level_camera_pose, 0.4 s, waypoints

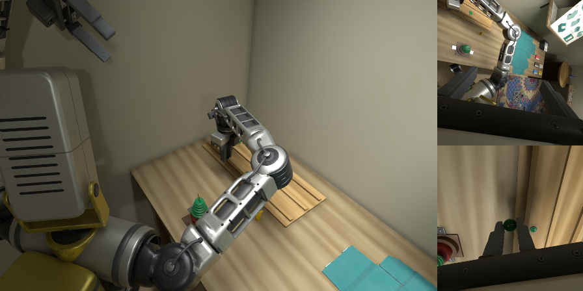R 27 660 728, 0 100 1, 64 -1 77, 22. L -203 173 486, 68 70 -20, 42 -59 -69, 110. Base. Camera 754, 0 64 77, 100 0 0
R507665432500600501564499577022 L449543372568570480542441431110 B500500500

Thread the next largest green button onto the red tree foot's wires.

R498654410500600500517500599016 L449543371568571481542441431110
